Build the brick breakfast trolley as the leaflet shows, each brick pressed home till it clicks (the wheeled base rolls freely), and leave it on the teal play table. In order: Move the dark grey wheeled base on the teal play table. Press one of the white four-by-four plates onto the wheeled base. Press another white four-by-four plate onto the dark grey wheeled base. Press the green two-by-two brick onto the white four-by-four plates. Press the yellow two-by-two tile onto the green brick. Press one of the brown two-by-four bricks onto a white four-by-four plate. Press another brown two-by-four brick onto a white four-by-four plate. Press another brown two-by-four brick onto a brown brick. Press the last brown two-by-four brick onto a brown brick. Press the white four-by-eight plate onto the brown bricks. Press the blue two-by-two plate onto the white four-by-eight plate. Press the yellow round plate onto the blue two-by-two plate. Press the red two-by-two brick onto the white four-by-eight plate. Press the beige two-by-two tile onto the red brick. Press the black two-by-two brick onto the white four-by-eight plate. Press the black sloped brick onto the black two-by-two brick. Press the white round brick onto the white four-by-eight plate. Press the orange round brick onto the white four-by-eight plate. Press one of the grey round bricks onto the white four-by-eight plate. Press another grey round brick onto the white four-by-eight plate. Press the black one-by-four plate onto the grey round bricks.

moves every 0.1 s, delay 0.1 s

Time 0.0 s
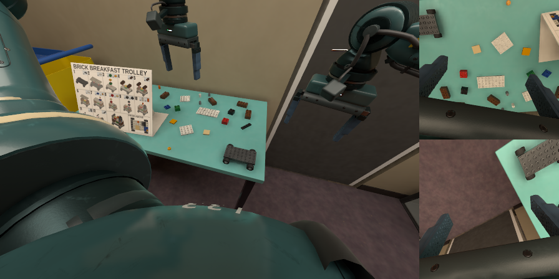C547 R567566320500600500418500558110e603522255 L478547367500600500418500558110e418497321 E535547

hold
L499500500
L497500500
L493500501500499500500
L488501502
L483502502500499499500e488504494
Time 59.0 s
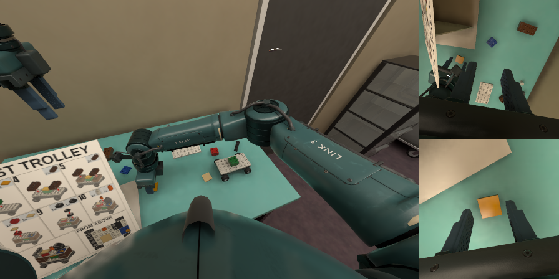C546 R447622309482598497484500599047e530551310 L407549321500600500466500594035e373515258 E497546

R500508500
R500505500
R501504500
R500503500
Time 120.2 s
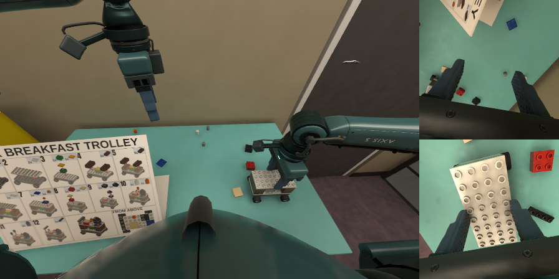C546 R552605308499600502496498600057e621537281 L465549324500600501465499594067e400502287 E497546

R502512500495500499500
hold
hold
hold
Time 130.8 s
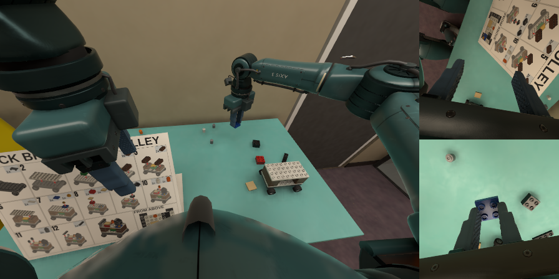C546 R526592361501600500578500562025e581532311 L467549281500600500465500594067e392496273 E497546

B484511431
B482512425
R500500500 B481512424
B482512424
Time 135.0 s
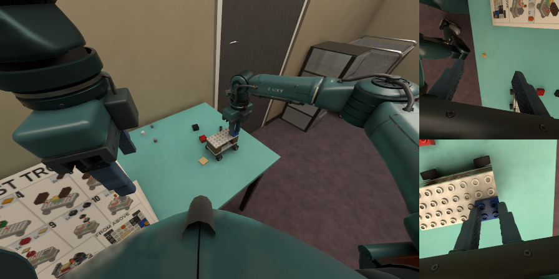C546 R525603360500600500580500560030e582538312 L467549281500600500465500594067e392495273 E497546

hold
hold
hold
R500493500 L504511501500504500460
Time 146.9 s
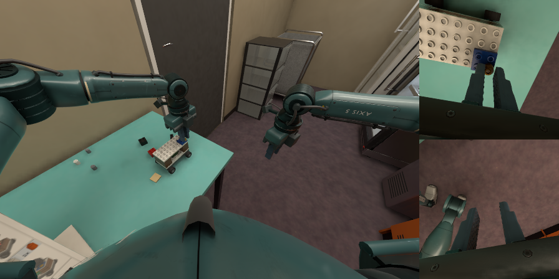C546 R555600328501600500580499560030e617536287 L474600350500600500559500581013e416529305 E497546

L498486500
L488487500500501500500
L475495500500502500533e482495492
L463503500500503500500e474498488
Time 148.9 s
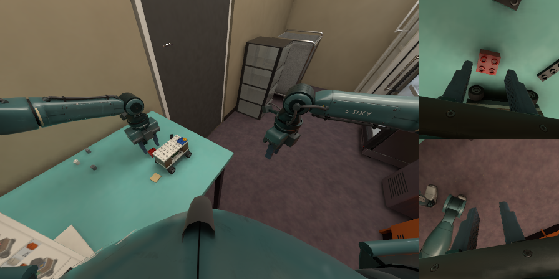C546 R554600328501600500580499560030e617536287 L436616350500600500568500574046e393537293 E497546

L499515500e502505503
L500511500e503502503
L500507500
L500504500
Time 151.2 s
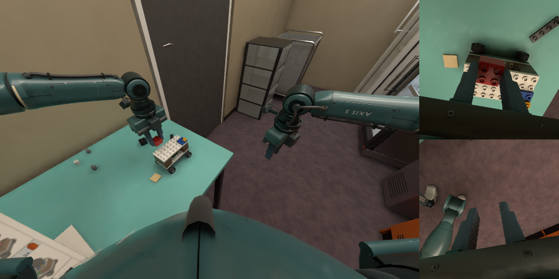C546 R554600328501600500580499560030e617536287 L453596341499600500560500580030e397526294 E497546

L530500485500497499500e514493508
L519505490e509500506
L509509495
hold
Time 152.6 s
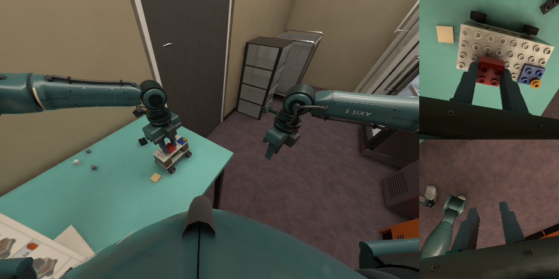C546 R555600328501600500580499560030e617536287 L462600336500600500558500581030e401526297 E497546

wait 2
L500502500
L500504500
L500506500
L500507500
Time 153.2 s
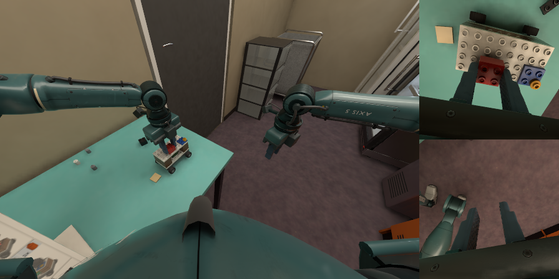C546 R555600328501600500580499560030e617536287 L462601337500600501558499581030e401527297 E497546

L500510499
L500512499
hold
L499513498
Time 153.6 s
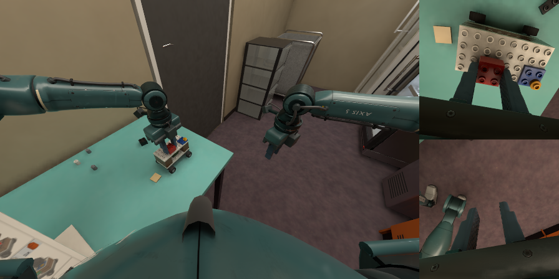C546 R554600328500600500580499560030e617536287 L462601337501600501558499581030e401527298 E497546

hold
hold
L499507497
L499501497
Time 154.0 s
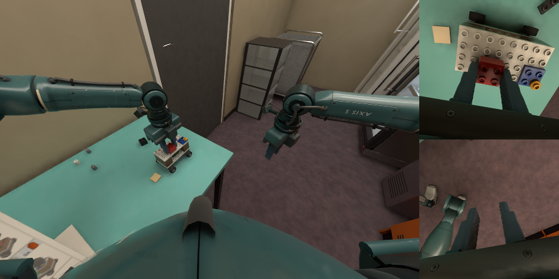C546 R554600328500600500580499560030e617536287 L462601337501600502558498581030e401527298 E497546

L499498498
L500496499
L500496500
hold
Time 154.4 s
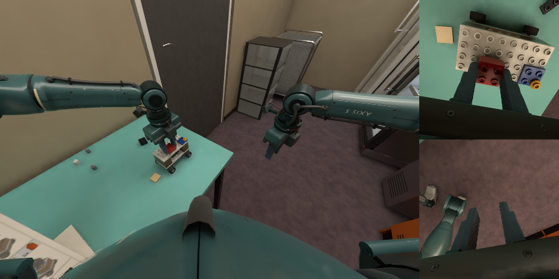C546 R554600328501600500580499560030e617536287 L462600336500600501558499581030e401527297 E497546

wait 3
L500501500
hold
L500501499
hold
L500501500
hold
hold
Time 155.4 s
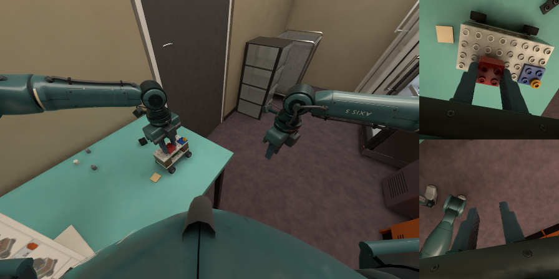C546 R555600328501600500580499560030e617536287 L462600336500600500558499581030e401527297 E497546

hold
L500502500
L500504500
L500506500
L500507500
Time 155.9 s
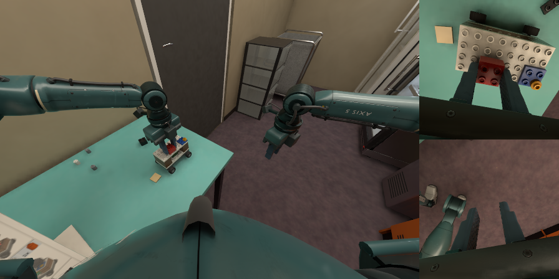C546 R554600328501600500580499560030e617536287 L462601337500600501558499581030e401528297 E497546

L500509500
L500511499
hold
hold
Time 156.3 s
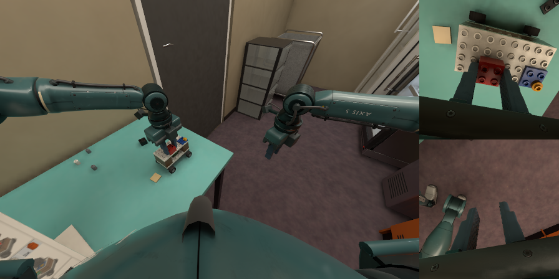C546 R554600328500600500580499560030e617536287 L462602337500600501558499581030e401528298 E497546

L499509499
hold
L499506499
L499502498
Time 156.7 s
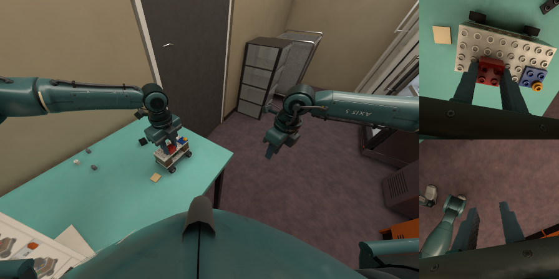C546 R554600328501600500580499560030e617536287 L462602337500600501558499581030e401528298 E497546

L499500499499501500510
L500499499499501500505
L500499500e501496500
hold
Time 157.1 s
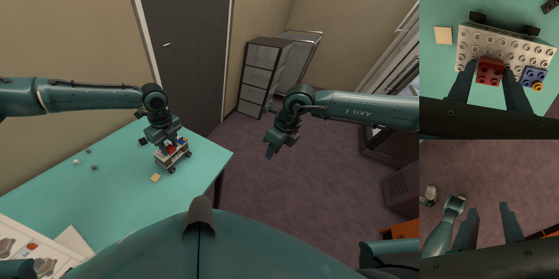C546 R554600328501600500580499560030e617536287 L462602336500600500559500581036e401528297 E497546

hold
hold
L500489500500499500500
L500478500500498500500
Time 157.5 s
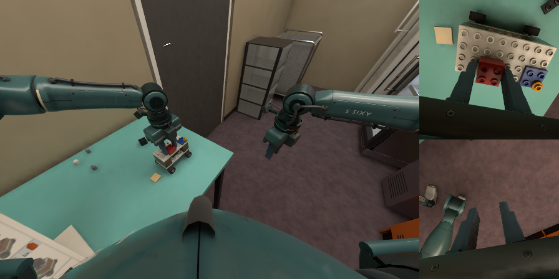C546 R555600328501600500580499560030e617536287 L462600336500600500558500581035e401526297 E497546

L498479497500492500500
L495488494500485500511
L493495492500481500500
L492498491500480500500e492495493
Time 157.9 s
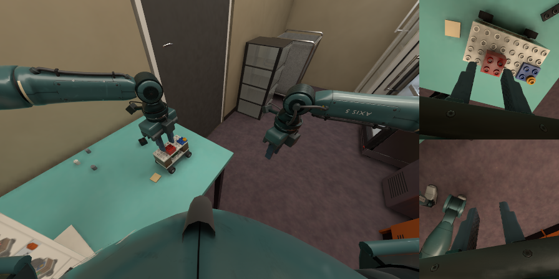C546 R555600328501600500580499560030e617536287 L460594334500600501542499591035e398524295 E497546

L491501491500480500500e492495493
L491501491500481500500
L492502490499481500500
L491503490499481500500
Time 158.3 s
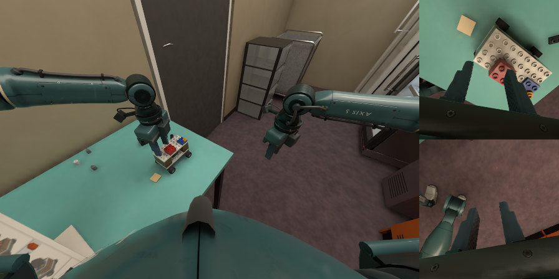C546 R555600328501600500580500560030e617536287 L457594331500600501518499598046e395522292 E497546

L491503490500481500500
L492503491500481500500
L492504491500481500500
L492505491499481500500e493498493
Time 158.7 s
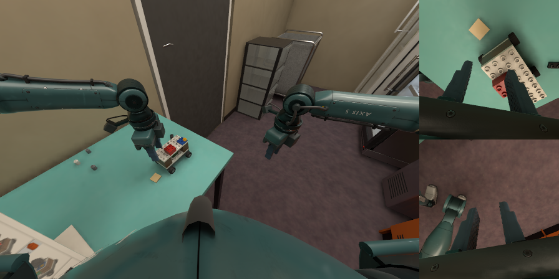C546 R554600328501600500580500560030e617536287 L453596326500600501486499599046e391523288 E497546

L493506491499480500500
L494507492500481500500
L494508493500481500500
L494509493500481500500
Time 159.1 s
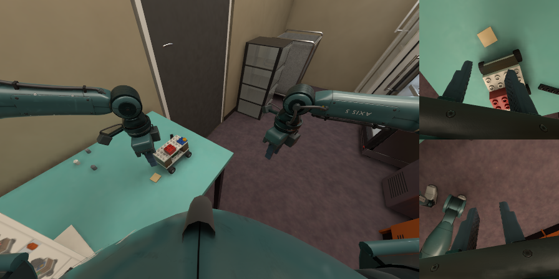C546 R555600328501600500580499560030e617536287 L450599323500600500459500591046e388523286 E497546

L494510495500481500500
L496511495499481500500
L497512496499481500500
L497513496500481500500e500502500
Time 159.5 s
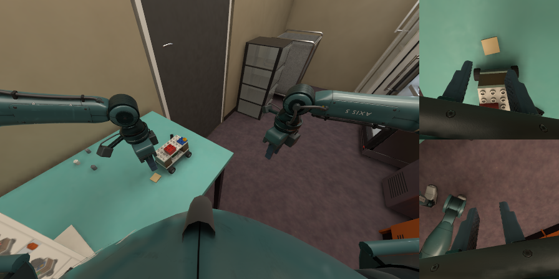C546 R555600328501600500580499560030e617536287 L448603321500600500437500578046e387525285 E497546

L497512497500480500500
L498512498500480500500
L498513499500481500500
L499513499500482500500
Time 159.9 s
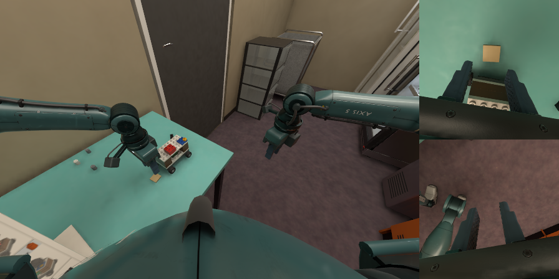C546 R555600328501600500580499560030e617536287 L447609320500600500416500554046e386527285 E497546

L500515499500489500500
L500516499500496500500
L500510500
L500503500500500500500
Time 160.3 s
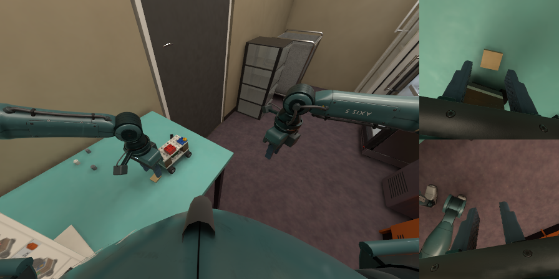C546 R555600328501600500580499560030e617536287 L447615319500600500411500545046e387530286 E497546

hold
hold
L499510500
L498518501
L498521501e504506505
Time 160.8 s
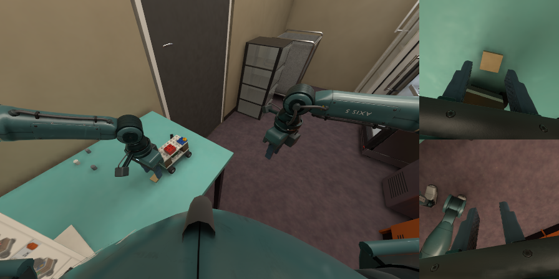C546 R555600328501600500580499560030e617536287 L447618320500600500411500545046e387532287 E497546

L500517501e503505504
L500512500
L500508500
L500506500
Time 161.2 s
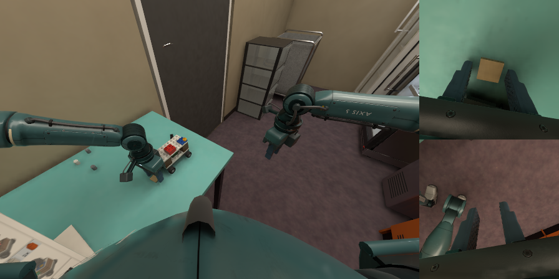C546 R555600328501600500580499560030e617536287 L446624320500600500411500545046e388534288 E497546

L500505500
hold
hold
hold
L500502500500500500460
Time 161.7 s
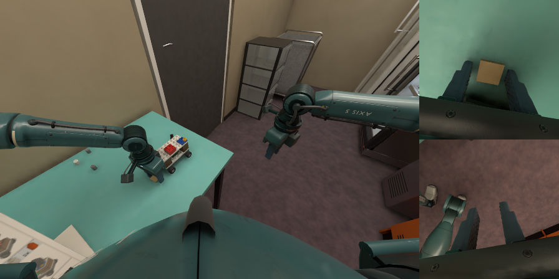C546 R554600328501600500580499560030e617536287 L446625320500600500411500545046e389534289 E497546

L500502500500500500460
L500502500499500500460
L500502500499500500464
hold
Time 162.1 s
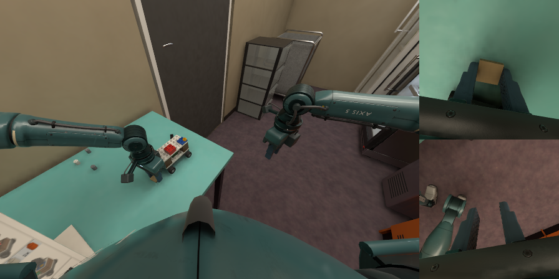C546 R554600328501600500580499560030e617536287 L446625320499600500411499545031e389534289 E497546

L500502500500500499500
hold
hold
L500492500
